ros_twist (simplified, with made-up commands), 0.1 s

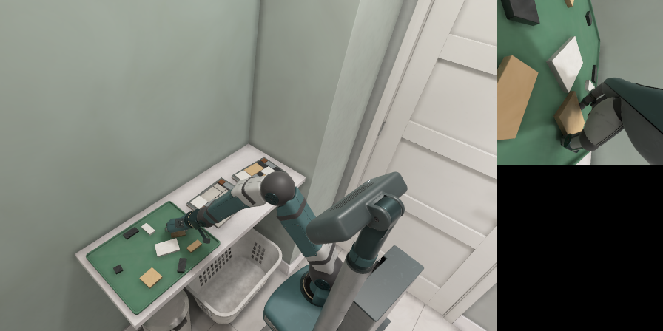R 619 230 18, 52 -28 -81, 47 88 0, 35, tips 15 12 124, 15 80 125, 6 43 70. Base. Camera -173 604 1109, 55 -52 -65, -64 -76 7

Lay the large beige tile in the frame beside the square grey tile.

twist: {linear: {x: 0.011, y: 0.001, z: 0.003}, angular: {x: 0.22, y: 0.41, z: -0.40}}
gripper: {position: 0.020}
thumb: {thumb_x: -0.003, thumb_y: 0.010, thumb_z: 0.006}
index: {index_x: 0.000, index_y: 0.000, index_z: 0.000}
middle: {middle_x: 0.000, middle_y: 0.000, middle_z: -0.014}
cmd_vel: {linear: {x: 0.000, y: 0.000}, angular: {z: 0.00}}
